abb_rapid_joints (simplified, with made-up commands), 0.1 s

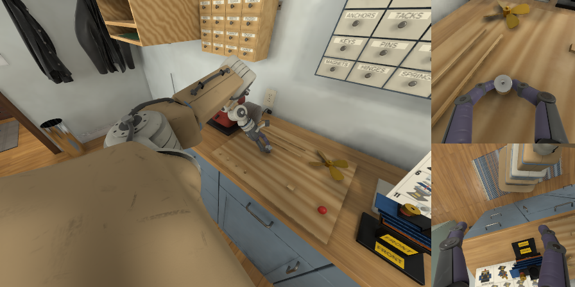R joints 134 27 -94 120 -84 41 94, 295 -181 255, 0 0 -100, 0 100 0, 126, tips 0 -74 146, 0 74 147. L joints 102 28 143 71 72 -2 -140, 498 428 32, 54 -46 -71, -65 -76 0, 25, tips 0 21 145, 0 -21 146. Torso joints 539. Base. Head 65 42. Camera 55 77 520, 31 67 -67, 91 -42 0
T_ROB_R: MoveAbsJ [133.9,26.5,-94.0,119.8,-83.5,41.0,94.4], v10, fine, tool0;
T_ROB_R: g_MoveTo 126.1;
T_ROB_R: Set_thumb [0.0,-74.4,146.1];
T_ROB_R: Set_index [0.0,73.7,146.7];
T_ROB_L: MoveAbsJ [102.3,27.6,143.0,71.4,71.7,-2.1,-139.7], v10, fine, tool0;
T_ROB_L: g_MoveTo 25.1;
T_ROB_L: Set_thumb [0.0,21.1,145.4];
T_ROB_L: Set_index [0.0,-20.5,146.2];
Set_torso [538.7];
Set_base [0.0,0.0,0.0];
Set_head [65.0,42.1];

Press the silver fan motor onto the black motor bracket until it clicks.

T_ROB_R: Set_index [0.0,73.6,146.8];
T_ROB_L: MoveAbsJ [103.4,27.3,142.3,72.0,72.0,-1.8,-139.5], v50, fine, tool0;
T_ROB_L: g_MoveTo 10.3;
T_ROB_L: Set_thumb [0.0,-2.0,135.5];
T_ROB_L: Set_index [0.0,12.9,129.7];
Set_base [0.0,0.1,0.0];
